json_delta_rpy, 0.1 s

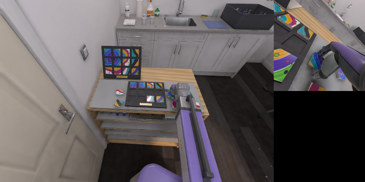R 665 218 31, 0 0 -100, 96 29 0, 61, tips 15 9 122, 24 85 123, 6 85 123, -8 32 78, -18 32 70. Base. Camera 26 206 751, 58 29 -76, 45 -90 0

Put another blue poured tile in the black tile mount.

{"arm": {"grip": 0.57, "middle": {"middle_x": 0.0, "middle_y": -0.9, "middle_z": 0.0}}}
